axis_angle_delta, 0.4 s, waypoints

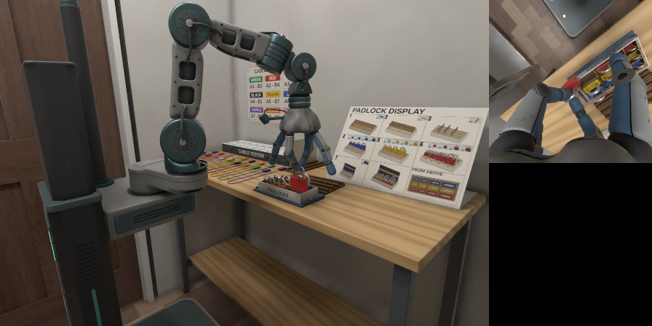R 361 -325 947, 1 -1 -100, 99 11 1, 2, tips 0 -12 155, 97 0 156, 0 9 154, -97 0 156. Base. Camera -239 -817 1146, 61 75 -24, 77 -64 -4

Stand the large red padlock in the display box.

position: 2.3 3.8 -0.9; rotation: 0.10 0.05 -0.99 6.7; gripper: 0.0; thumb: 0.0 1.2 -0.7; index: 0.0 0.0 0.0; middle: 0.0 -1.8 -1.1; ring: 0.0 0.0 0.0
base: 0.0 0.0 0.0
